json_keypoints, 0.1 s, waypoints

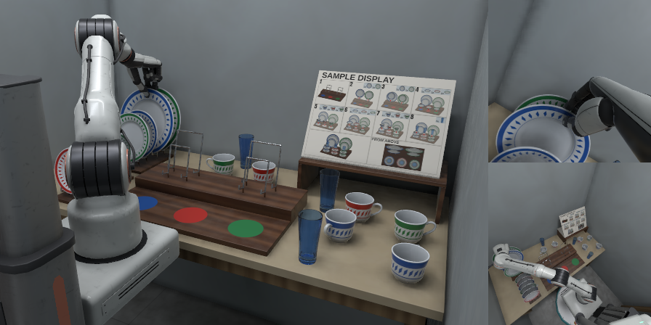R 799 437 1032, 30 0 -95, 95 -1 30, 0, tips 21 59 176, 32 78 178, 8 79 177, -14 61 80, -31 59 72. Base. Camera -561 -622 1367, 85 40 -35, 43 -90 1
{"arm": {"points": [763.3, 436.9, 1146.2, 789.4, 437.1, 1028.6, 808.5, 436.9, 1034.6], "thumb": [20.7, 59.2, 175.7], "index": [32.3, 78.2, 177.5], "middle": [8.1, 78.7, 177.0], "ring": [-14.2, 60.9, 79.8], "little": [-31.1, 59.2, 72.4]}, "base": [0.0, 0.0, 0.000]}

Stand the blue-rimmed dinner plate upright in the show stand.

{"arm": {"points": [754.6, 433.0, 1192.4, 780.4, 432.7, 1074.8, 799.9, 432.6, 1080.9], "thumb": [24.7, 94.2, 158.7], "index": [29.1, 59.6, 169.7], "middle": [7.8, 62.8, 168.1], "ring": [-14.4, 61.3, 79.5], "little": [-30.4, 58.8, 72.9]}, "base": [0.0, -0.1, 0.000]}
